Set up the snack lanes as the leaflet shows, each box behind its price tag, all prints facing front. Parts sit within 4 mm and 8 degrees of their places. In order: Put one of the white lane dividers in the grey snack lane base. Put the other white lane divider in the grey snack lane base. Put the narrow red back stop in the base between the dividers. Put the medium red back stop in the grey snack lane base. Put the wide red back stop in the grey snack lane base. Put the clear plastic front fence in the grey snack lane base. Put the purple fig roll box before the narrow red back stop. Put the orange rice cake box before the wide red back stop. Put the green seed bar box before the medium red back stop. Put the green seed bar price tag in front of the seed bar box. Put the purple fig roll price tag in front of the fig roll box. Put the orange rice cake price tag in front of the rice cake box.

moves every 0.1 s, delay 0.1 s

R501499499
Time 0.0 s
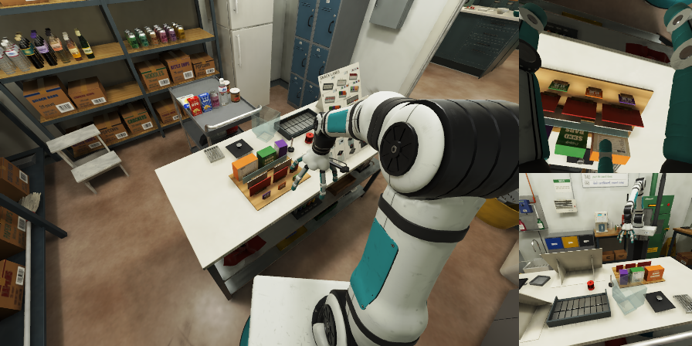C549 R550654380500600500400501505159t500410647i585472647m553573647r447573647l415472647e549538294

Ri502499499l498499499
Ri510497495l490497495
Ri519494489l481494489
Ri518494489l482494489
Ri516495489l484495489
Ri512496491l488496491
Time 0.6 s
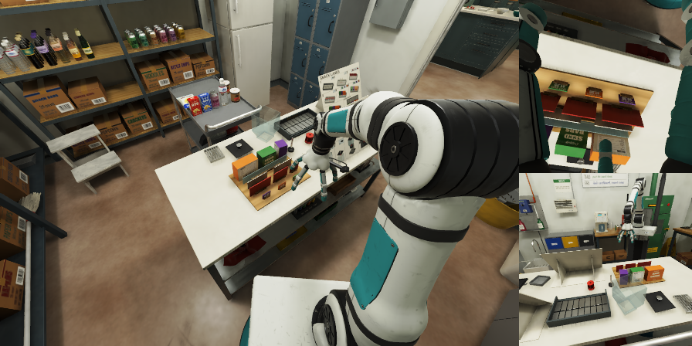C549 R550655380501600500400501505159t500410647i603466637m553573647r447573647l397466637e549538294

Ri507498494l493498494
Ri504499496l496499496
hold
R500500499t500504500m498497500r502497500
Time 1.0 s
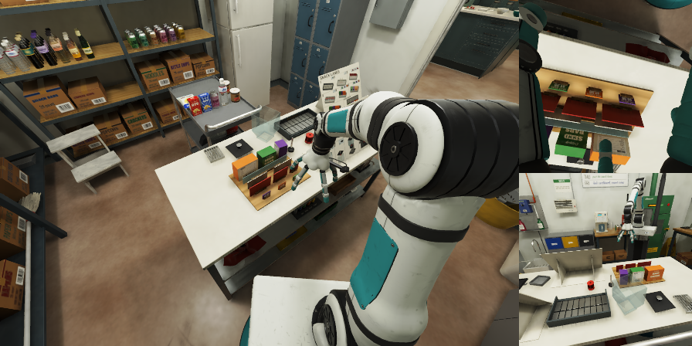C549 R550655380501600500400501505159t500410647i612464630m553573647r447573647l388464630e549538294

R498500501500501500500t500507500m496494500r504494500
R494502504500504500500t500510500m494492500r506492500
R489504507499507500500t500510500m494492500r506492500
R482506512499510501500t500509500m494492500r506492500
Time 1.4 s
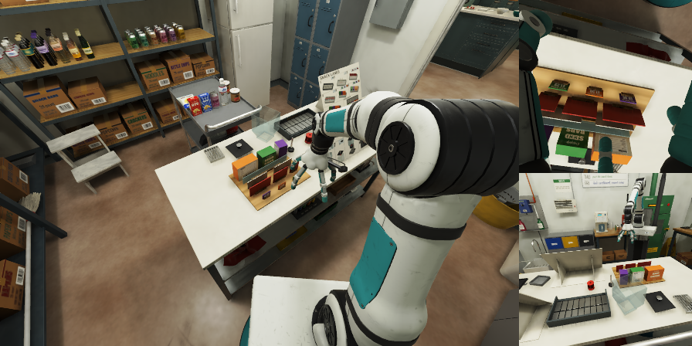C549 R548656382501600499400501509146t500419647i613464629m548566647r452566647l387464629e548539296

R474508517499513501500t500507500m494491500r506491500
R468511521498515501500t500505500m494491500r506491500
R463513524498516501500t500505500m494491500r506491500
R461514526498516501500t500506500m493491500r507491500
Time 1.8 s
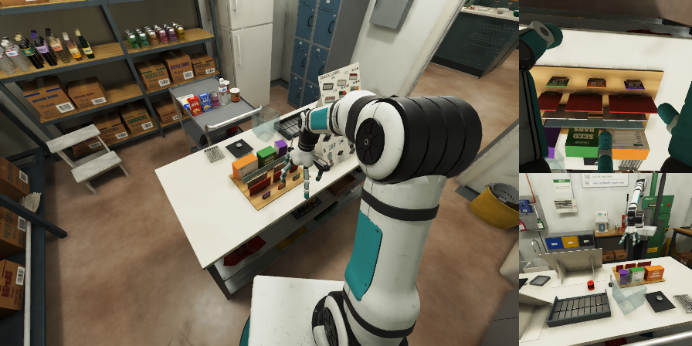C549 R538659389500600497404500527126t500427647i613464629m541557647r459557647l387464629e545543304

R461514526498516501500t500507500m493491500r507491500
R461515526499516502500t500508500m493491500r507491500
R461515526499516502500t500508500m493491500r507491500
R462516526499516502500t500508500m493491500r507491500
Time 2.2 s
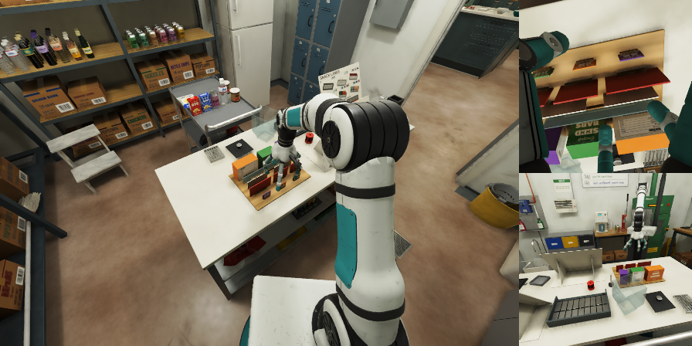C549 R518667402497600493415501552101t500437647i613464629m533545647r467545647l387464629e536556320

R462516525499516502500t500508500m493490500r507491500
R465516523499516502500t500509500m493490500r507490500
R470515520499515502500t500510500m493490500r507490500
R478514515500513502500t500510500m493490500r507490500
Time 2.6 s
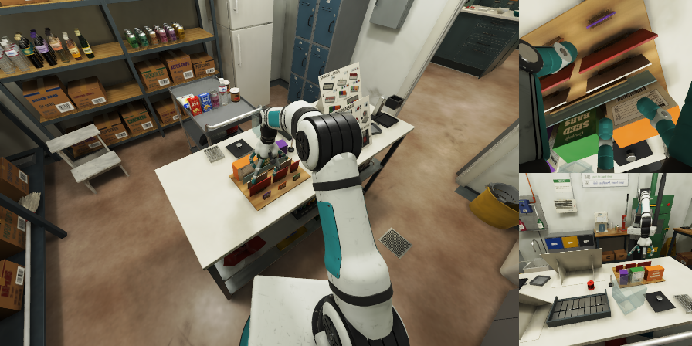C549 R501674413494599492430501572076t500447647i613464629m524534647r475534647l387464629e529569330

R486513510500510502500t500511500m493490500r507490500
R493511504500506502500t500511499m493490499r507490499
R498508501t500511499m493490499r507490499
R500504500t500511500m493490500r507490500
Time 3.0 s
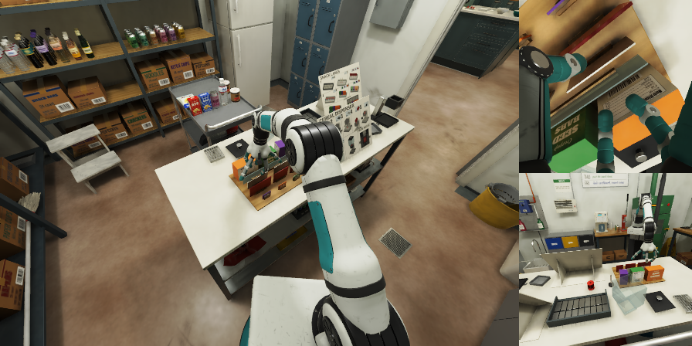C549 R495680416491599492440501580052t500459647i613464629m517524647r483524647l387464629e528573333

R501501499501500500500t500511500m493491500r507490500
Rt500511500m497496500r503496500
Rt500511500m497496499r503496499
Rt500511500
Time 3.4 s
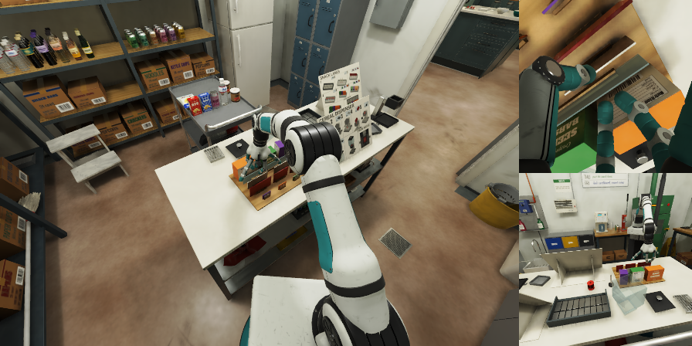C549 R495681417490599493440500580026t500472647i613464629m510514647r490514647l387464629e527574333

Rt500503499
Rt500507496i499500501m494492496r506492496l501500501
R502498498t500502500i501500500m500499500r500499500l499500500
Rt500502501
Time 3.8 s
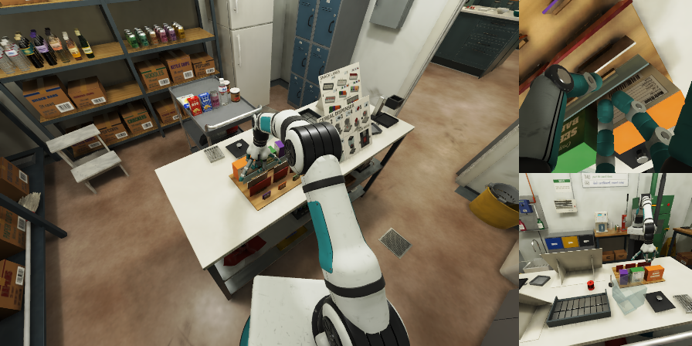C549 R495681417490599493440500580015t500481645i612464629m508511646r492511646l388464629e527574333

Rt500501502
Rt500502499i499500501m499499499r501499499l501500501
Rt500509494i496501503m494493495r506493495l504501503
R501500498t500501501i499500501m500501501r500501501l501500501
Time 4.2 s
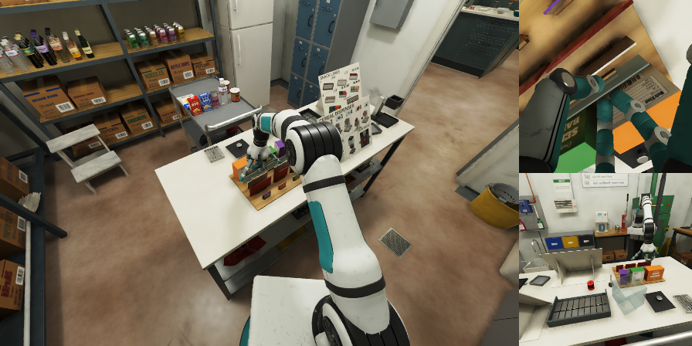C549 R495681417490599493440500580012t500485646i613463629m508510646r492510646l387463629e528574333

R502503498t500502499m499499499r501499499
R502508498t500505498i495501504m496497497r504497497l505501504
R503517498t500498501i500500499m501503501r499503501l500500499
R503523498t500497503
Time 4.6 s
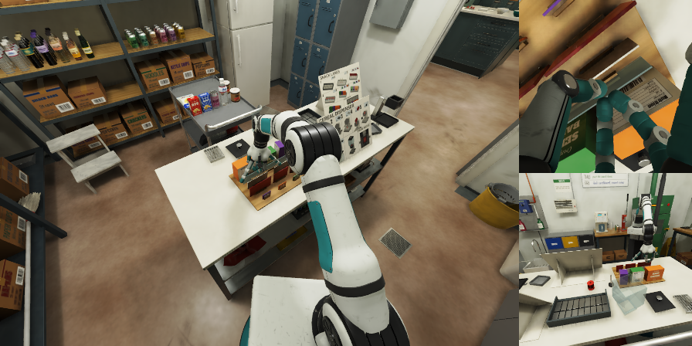C549 R496684416490599493440500580004t500490643i610464632m507507644r493507644l390464632e527574333

R503526498
R503525498i502499498l498499498
R502518498i500500501l500500501
R501510499i501500500l499500500
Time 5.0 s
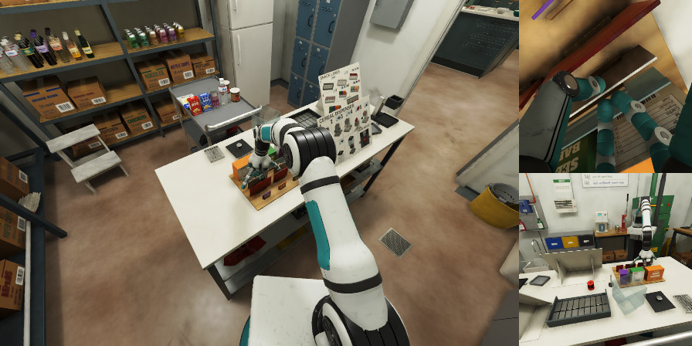C549 R497696416490599492440500580013t500486647i612463629m508511646r492511646l388463629e527579336

hold
hold
Rt500501500
Rt500504500m498498501r502498501
Rt500505500m498497501r502497501
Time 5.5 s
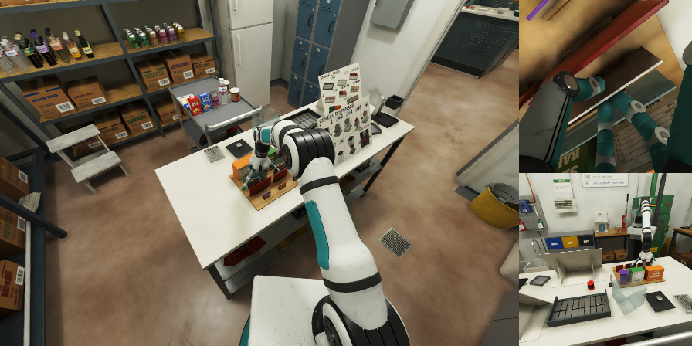C549 R496697416490599493440500580013t500486647i612464630m508511646r492512646l388464630e527581337

Rt500505500m497496500r503496500
Rt500506499m496495499r504495499
Rt500505500m495494501r505494501
Rt500501500
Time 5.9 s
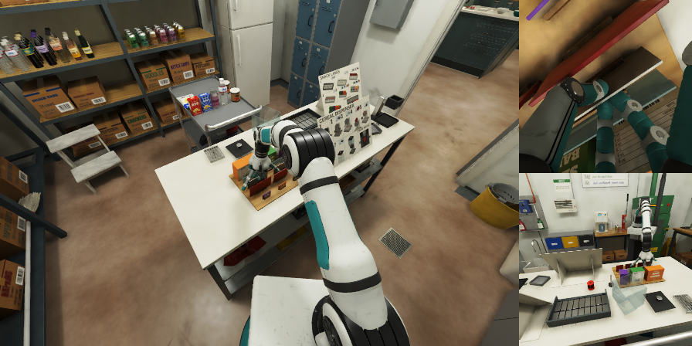C549 R496697416490599493440500580005t500491647i611464631m507509647r493509647l389464631e527581337

Rt500508495i500500499m495493494r505494494l500500499
Rt500515489i497501502m491488488r509488488l503501502
Rt500520485i494502505m488485484r512485484l506502505
R501499499t500518487i494502505m489485486l506502505
